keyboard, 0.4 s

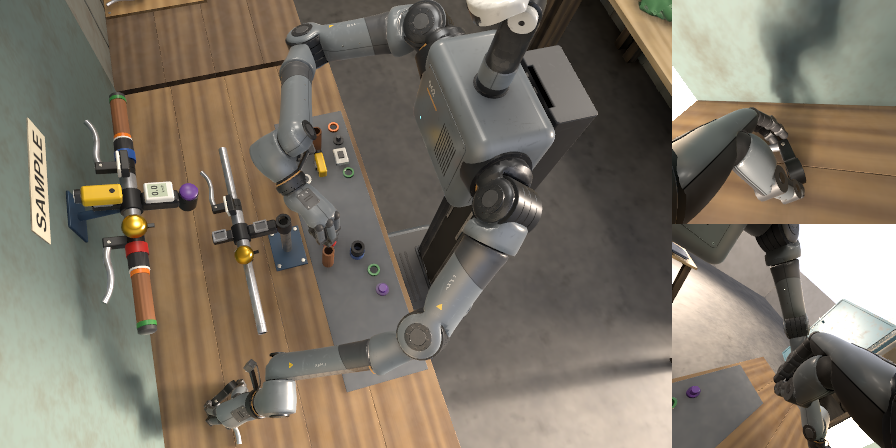R 16 1030 432, 19 93 -32, 66 -36 -66, 0, tips 17 40 123, 24 51 125, 6 50 124, -13 41 61. L -228 1334 131, -28 86 42, 75 -7 65, 69, tips 17 -6 124, 28 -91 125, 6 -92 125, -13 -42 57. Base. Camera 2210, 3 91 41, 100 -3 0

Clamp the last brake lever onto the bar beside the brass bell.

L> d35 s15 e9 x15 ring 0 -2 -1
